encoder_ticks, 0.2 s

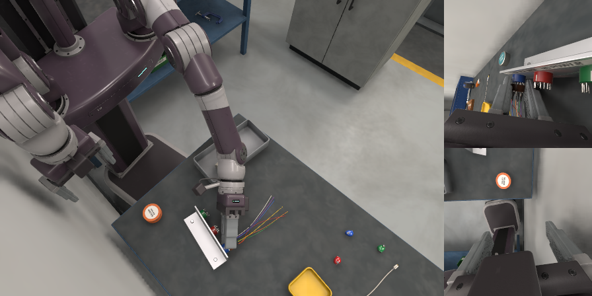R joints 13 1 5 127 0 47 -13, 331 -247 221, 0 0 -100, 0 -100 0, 94. L joints -22 68 17 61 124 40 -43, 629 -161 33, 49 -77 -42, -45 19 -87, 24. Torso joints 746. Camera 687 -266 754, -28 38 -88, 82 58 -1
2193,2057,2103,3494,2048,2586,1903,94,1802,2821,2236,2737,3463,2503,1562,24,746

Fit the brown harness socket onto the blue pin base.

2198,2057,2103,3495,2049,2585,1899,94,1792,2833,2229,2726,3451,2511,1578,0,746
